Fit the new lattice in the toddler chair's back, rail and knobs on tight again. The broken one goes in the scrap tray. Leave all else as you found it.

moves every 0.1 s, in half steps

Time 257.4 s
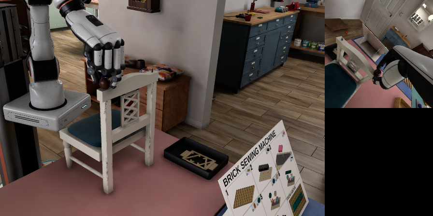C526 R465581456500600500591500459018t521538676i523593679m509563606r486558594l470557584e386533557

Rt485503500i514497500
Rt482508500i517492500
Rt486510500i513491500
Rt495509500i505492499
Rt502508500i498492499
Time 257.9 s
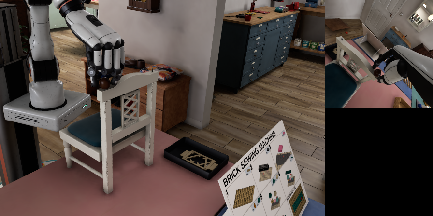C526 R465581456500600500591500459003t501549677i542583679m509563606r486558594l470557584e386533557

Rt506508500i495492499
Rt506505500i496495499
Rt506503500i497498499
Rt507502500i496499499
Rt509501499i495500499
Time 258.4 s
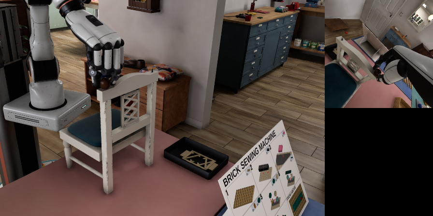C526 R465581456500600500591500459001t504549677i538581679m509563606r486558594l470557584e386533557

Rt510501499i493500499
Rt512501499i492499499
Rt512502499i492498499
Rt511504498i492497498
Rt509505498i494496498
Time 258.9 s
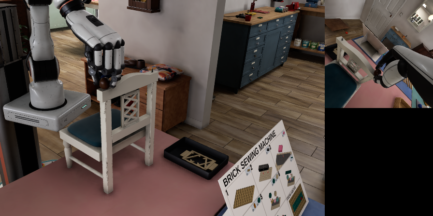C526 R465581457500600500591500459011t519543677i524588679m509563606r486558594l470557584e386533557

Rt504499500i496501500
Rt502496500i499503500
Rt500495500i500504500
Rt496496500i504503500
Rt488500500i511500500
